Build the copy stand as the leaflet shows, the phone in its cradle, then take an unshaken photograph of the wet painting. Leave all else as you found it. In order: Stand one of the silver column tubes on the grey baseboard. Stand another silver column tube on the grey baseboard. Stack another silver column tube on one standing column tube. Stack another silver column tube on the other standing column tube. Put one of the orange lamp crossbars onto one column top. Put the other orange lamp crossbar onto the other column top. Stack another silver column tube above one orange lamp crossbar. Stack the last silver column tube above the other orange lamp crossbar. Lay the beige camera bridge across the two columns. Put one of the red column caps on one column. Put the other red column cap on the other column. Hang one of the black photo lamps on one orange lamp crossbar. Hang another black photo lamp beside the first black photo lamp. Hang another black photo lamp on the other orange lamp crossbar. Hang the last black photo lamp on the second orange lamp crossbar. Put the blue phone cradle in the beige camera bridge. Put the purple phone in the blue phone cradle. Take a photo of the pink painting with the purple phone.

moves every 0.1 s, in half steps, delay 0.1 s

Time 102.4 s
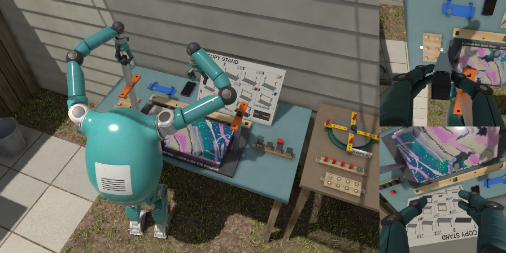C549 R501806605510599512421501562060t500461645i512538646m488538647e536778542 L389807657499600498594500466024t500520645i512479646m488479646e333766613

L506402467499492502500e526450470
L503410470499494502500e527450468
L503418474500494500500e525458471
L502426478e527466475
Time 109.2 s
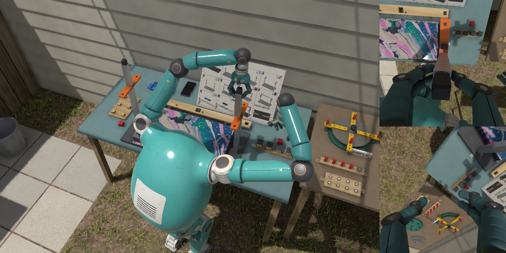C549 R601806503515599506461500592060t500461645i512538646m488538647e600778431 L550781545500600501592500461024t500520645i512479646m488479646e479742553

L509502515
L517506531499500502500
L522508540499498504500
L520510539
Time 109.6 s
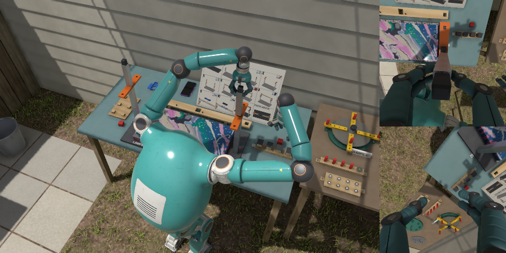C549 R601806503515599507461500592060t500461645i512538646m488538647e600778431 L552781548500600500592500461024t500520645i512479646m488479646e481744553

L513514525
L504520511
L500520503
L500520500
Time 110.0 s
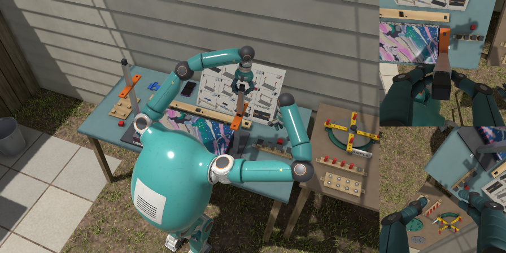C549 R601806503515599506461500592060t500461645i512538646m488538647e600778431 L555785553498600500592502462024t500520645i512479646m488479646e484747554

hold
L500504500
hold
hold
L500514500
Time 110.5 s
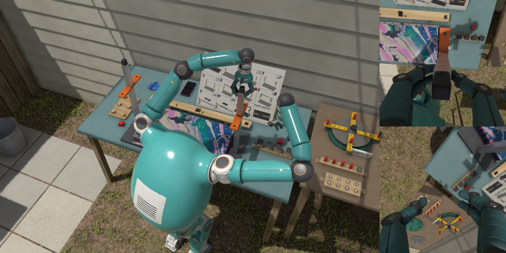C549 R601806503515599506461500592060t500461645i512538646m488538647e600778431 L555787553498600500592502462024t500520645i512479646m488479646e484748556

L500526500e496498505
L500520500
hold
hold
